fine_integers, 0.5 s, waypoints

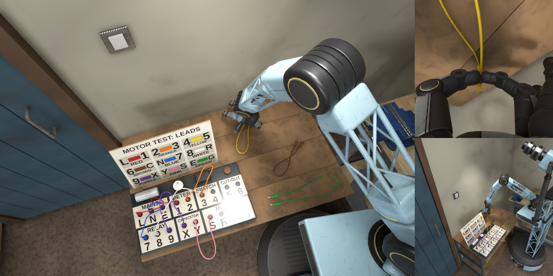R 682 281 75, 26 -13 -96, 68 73 8, 0, tips 0 -17 157, 30 111 167, 0 3 160, -30 111 167. Camera 108 483 1172, 42 0 -91, -14 -99 -6
68237,28146,7461,10509,26479,-421,0,0,-1692,15738,3034,11108,16713,0,338,16005,-3034,11107,16697

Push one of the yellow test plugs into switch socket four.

68016,27857,13075,10406,26858,-379,0,0,-1445,15623,3034,11201,16698,0,-135,15689,-3034,11207,16676
